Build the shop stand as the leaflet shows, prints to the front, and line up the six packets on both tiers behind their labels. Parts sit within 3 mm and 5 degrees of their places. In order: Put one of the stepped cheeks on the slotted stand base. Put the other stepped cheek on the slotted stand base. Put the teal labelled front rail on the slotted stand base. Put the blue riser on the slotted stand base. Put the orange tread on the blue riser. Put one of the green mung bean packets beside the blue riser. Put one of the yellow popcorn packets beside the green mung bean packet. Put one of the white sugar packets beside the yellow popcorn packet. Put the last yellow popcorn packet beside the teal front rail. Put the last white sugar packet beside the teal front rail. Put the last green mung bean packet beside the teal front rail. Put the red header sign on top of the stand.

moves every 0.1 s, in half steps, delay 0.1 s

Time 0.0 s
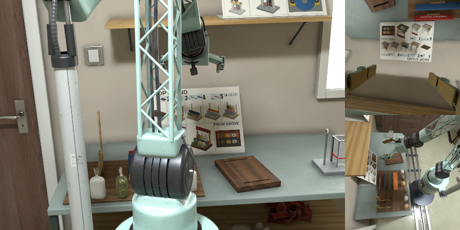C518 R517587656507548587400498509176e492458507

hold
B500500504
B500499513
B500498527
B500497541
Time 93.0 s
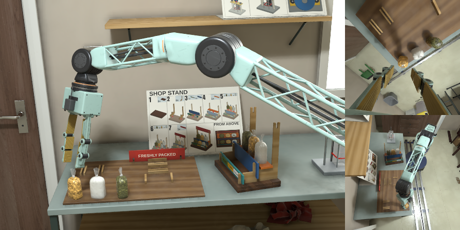C518 R409650592480596479574500432065e532558560

R495544497
R495562495
R492566493
R494560493
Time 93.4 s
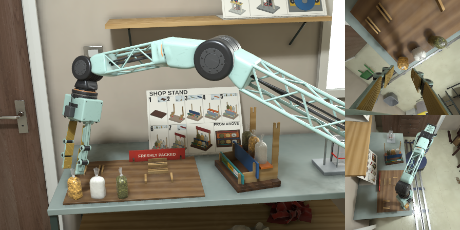C518 R408658591480596478573500432065e531561561

R495548495
R497534495
R497524496
hold
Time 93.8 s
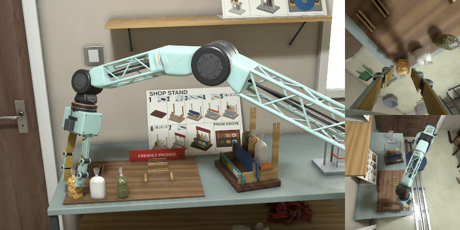C518 R407668590480596478573500432065e529564561

hold
R500498500
R500500500500500500477
hold
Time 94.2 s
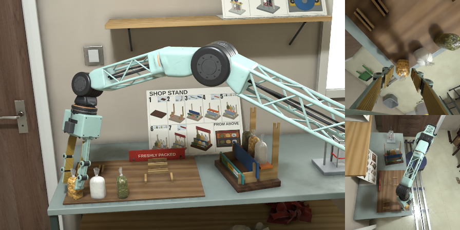C518 R407670590480596478573500432065e529564561

hold
hold
R500500500500500500497
hold
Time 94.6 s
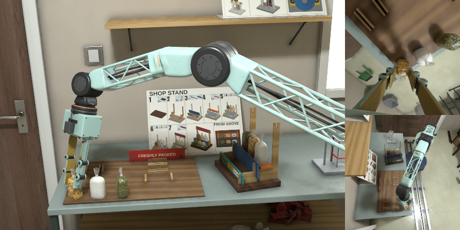C518 R407670590480596478573500432043e529564561

hold
hold
R504472509504502501500
R511444522507504505500
R529426543514508507500
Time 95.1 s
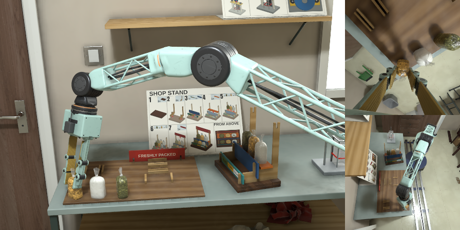C518 R407669590480596479573500431041e530563560

R548436562519512510500
R568450559520514510500
R585462554520514510500
R597476543518514507500
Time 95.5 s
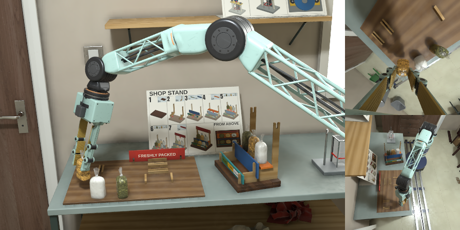C518 R416655601472596491567513427041e542542559

R609480534515514505500
R614482527513514503500
R617488523510514500500
R619490520506514499500
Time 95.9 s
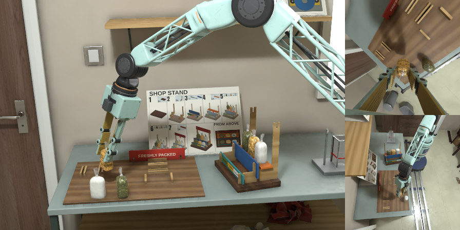C518 R437651608465594504558525423041e560520555

R616490519504514497500
R616490519504514497500
R616492517501512496500
R618494516499512496500
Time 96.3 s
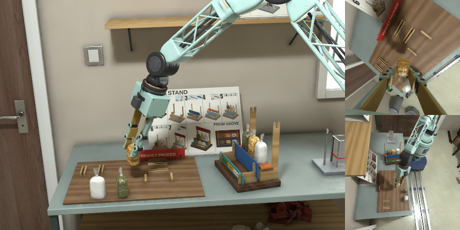C518 R461649612463592512550530419041e577506552

R616492519497512496500
R616492519497512495500
R616492519495512495500
R616494519492512493500
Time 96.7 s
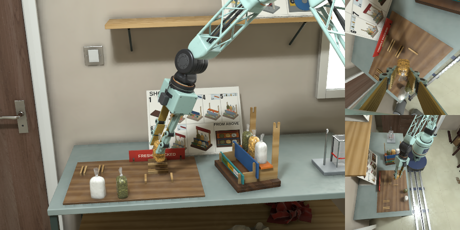C518 R485648615464592514542530415041e592496550

R618492518492512493500
R614494517491510494500
R616494517489510494500
R616494519486510493500
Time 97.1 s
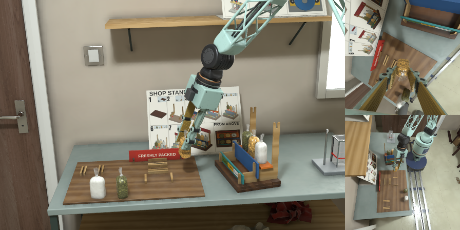C518 R509646619465593513536526410041e606489550

R616494519486510493500
R616496519484510493500
R618500518480510494500
R614508517478510492500
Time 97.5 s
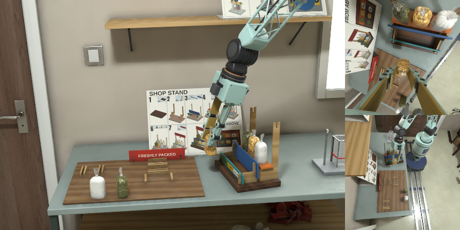C518 R533645622467594507530517406041e618485551

R606520517478508492500
R581532514482506492500
R549538508487502495500
R517532503
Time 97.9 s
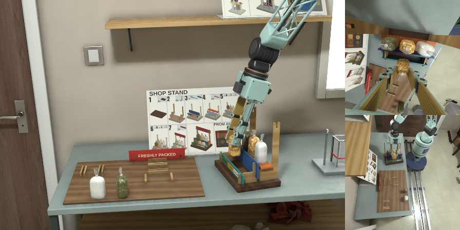C518 R555648625469595496524504403041e626485558

R505516503
hold
hold
hold
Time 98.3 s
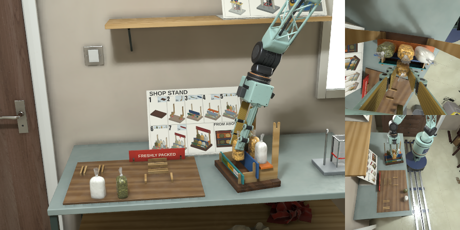C518 R557652625470595493524500403041e626487561

R500500500500502498500
R500506500
R500526500
R498548500500498500500
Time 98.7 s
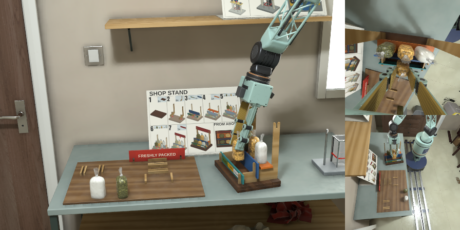C518 R557653625471596493523500403041e625487562

R498556500
R500550500
R502536500
R500522500502500500511
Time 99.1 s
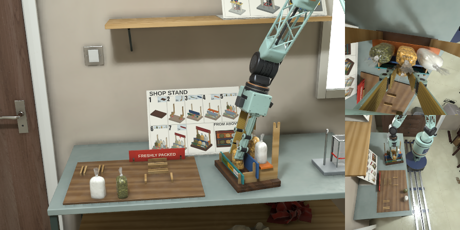C518 R557663625472596492524499403041e621491568

R500510500
hold
hold
hold
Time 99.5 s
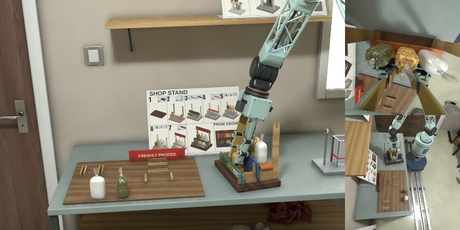C518 R557666626472596493525500403052e620492570

hold
hold
hold
hold
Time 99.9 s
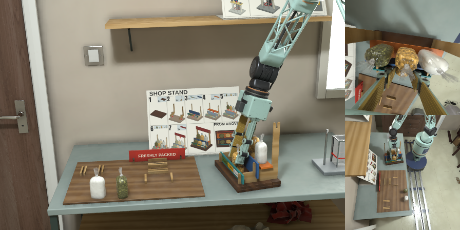C518 R557666626472596493524500403052e620492569

R502496500
R509476502
R513454503
R506436499504498501500
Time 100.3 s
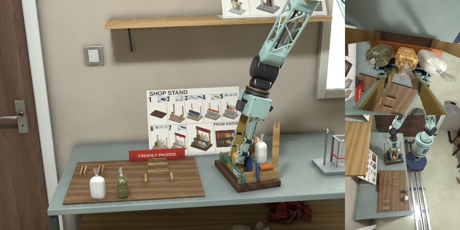C518 R557664626472596493524500403052e621492568

R489434494513494501500
R456444485521488502500
R426460477529482500500
R404476469531478500500
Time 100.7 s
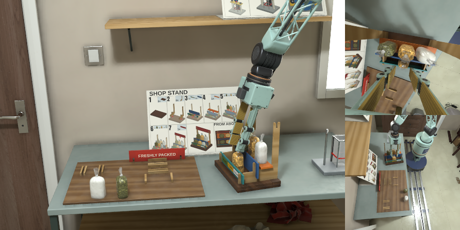C518 R555651625471596500528508404052e625485557

R395482465531476502503
R389488466527474503500
R388488464523472501505
R387490466519472502500
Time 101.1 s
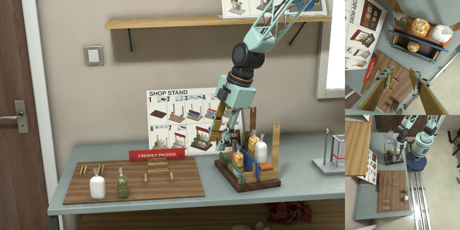C518 R534647618471594515544527414053e618484547

R386492464517472503500
R386494464515472501500
R386494464512472500504
R388492464512472500500
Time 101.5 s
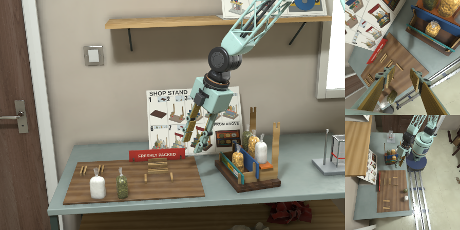C518 R511645612469593521560536429057e607487543

R388494462512472498500
R386494462510472498500
R386496464509472496505
R389496466509472494500
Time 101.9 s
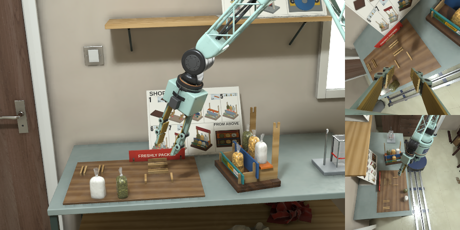C518 R488644604468592522574539444061e594491540

R388496464511472492500
R389496466510472490500
R386496464510472488500
R389496466510474481500
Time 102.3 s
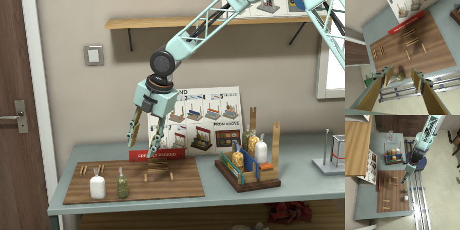C518 R465642597472593522586535463066e579499538

R391498468512474477500
R396502471511476475500
R404508473511478473500
R416516479511482473500
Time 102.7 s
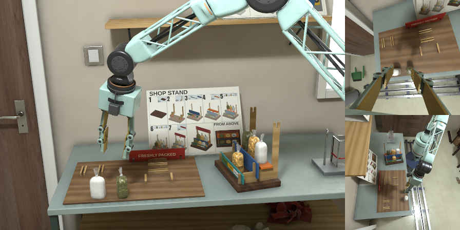C518 R443641591484596524596520481066e559514536

R429524482509486474500
R451532492508490480500
R471538498506494489500
R491528504
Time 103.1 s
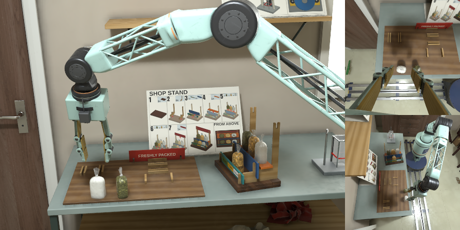C518 R428646587501596528600502493066e539534534

hold
R502500502500500502500
hold
hold
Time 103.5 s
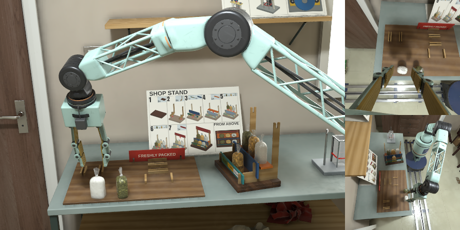C518 R427649587502596529600500494066e536538534

R501522504
R501544506500502500500
R502566510
R502566510
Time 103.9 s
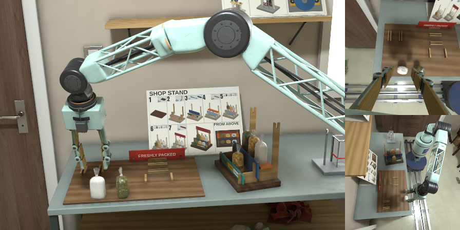C518 R427653588502596529600500493066e535539534

R502560510
R501550506
R499532504
R500524502
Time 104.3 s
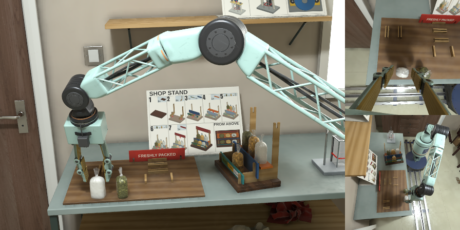C518 R428666590503596529600500493066e532544536

R500512502
hold
hold
R500500500500500500476
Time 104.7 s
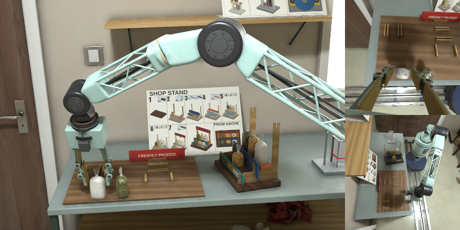C518 R428669590502596529600500493066e532545536

hold
hold
hold
hold
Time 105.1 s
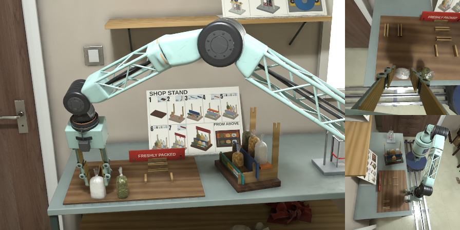C518 R428669590502596529600500493047e532545536

hold
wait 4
R504468499498496502500
R510436500497492505500
R525406501496482511500
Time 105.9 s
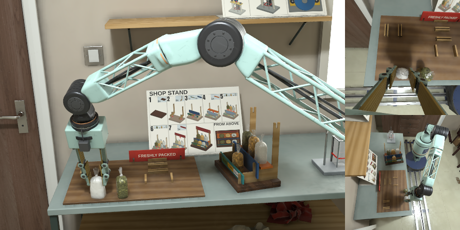C518 R428669590502596529600500493043e533544536

R533404501495474513500
R546404503495466513500
R552410505497462513500
R563426509498462511500
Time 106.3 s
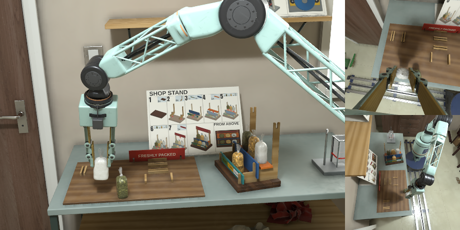C518 R434648590489596526599509511043e548524536

R573442509500462508500
R585464515503462504500
R597480515504462501500
R604492517506462499500
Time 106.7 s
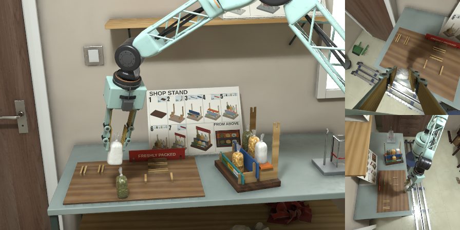C518 R449636592475594523591515538043e569505536

R608498520507460496500
R608504520507460494500
R612506520509462492500
R612506520508462490500
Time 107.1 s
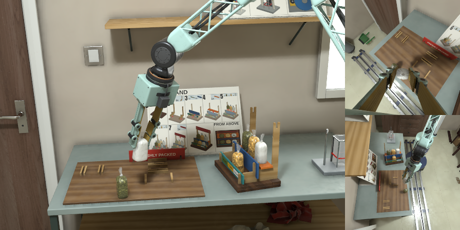C518 R470636596468593520576513563043e587494536

R612506520508462490500
R613508521508462490500
R612508520508462490500
R612508520508462488500
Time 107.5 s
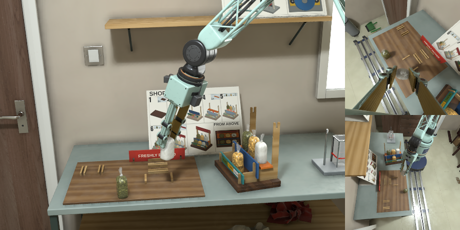C518 R494637600466592518556505582043e602487537

R613508521508462488500
R612508520506462489500
R610510520504462489500
R610510520501460487500
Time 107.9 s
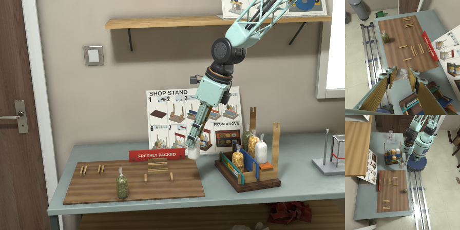C518 R517639603466593514532497595043e616482537

R610512520501460487500
R610514520500460490500
R608516520496460493500
R604524519494462493500
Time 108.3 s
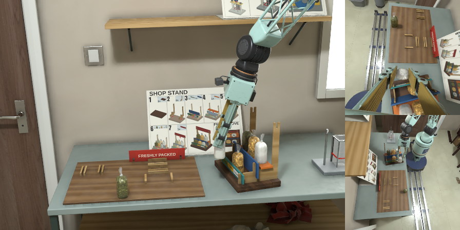C518 R540641607468594506503495600043e626480540

R595536517492464493500
R571544510492474493500
R540544508494484493500
R513530503
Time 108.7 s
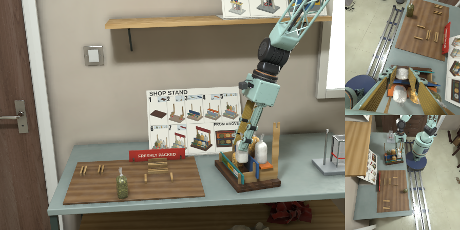C518 R559647610469595495479499598043e631481548

R502514502
hold
hold
hold
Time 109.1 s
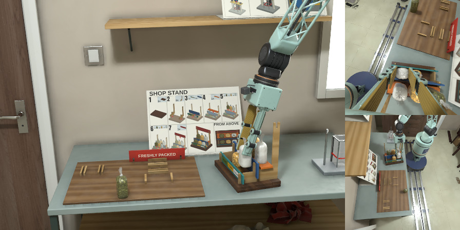C518 R561651610471595493476500597043e629482551

hold
R500524500
R500546500
R500558500
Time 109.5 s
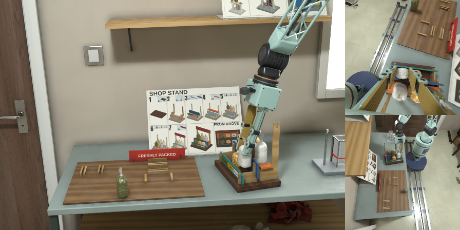C518 R561653610472596493476500597043e628483552

R502548500
R500536500
R500526500500500500509
hold
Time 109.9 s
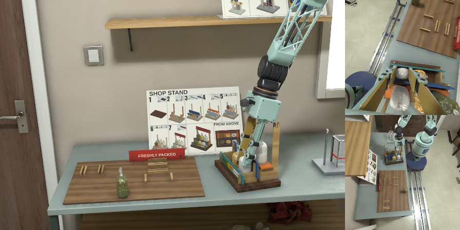C518 R561663611472596493476501597043e624487559

hold
R500500500
hold
hold
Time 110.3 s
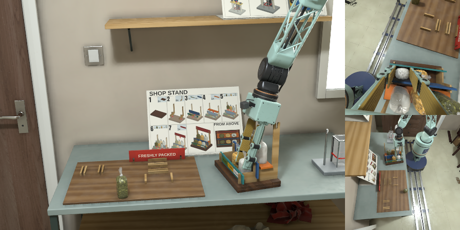C518 R561665610472596493476500597052e623487560

hold
hold
hold
R507476503
R511450504
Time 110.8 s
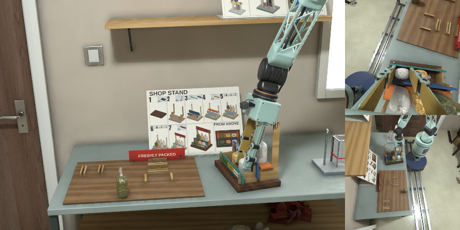C518 R561665610472596493476500597052e623487560

R504430499506500501500
R482432493513500501500
R442444486519502502500
R408460480523502503503
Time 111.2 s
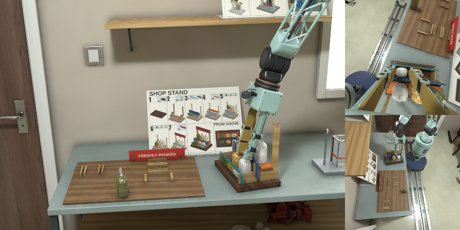C518 R561653610471596497476496597052e629482550

R385476479523500503500
R383482477519498504505
R381486480515498505500
R381490478511498506503
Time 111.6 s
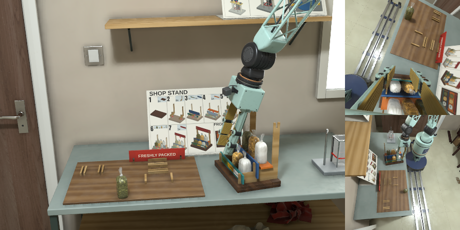C518 R540646607470595511477481596057e623481540

R381490478506498507500
R379492478504496507503
R379492478
R379494478499496506503
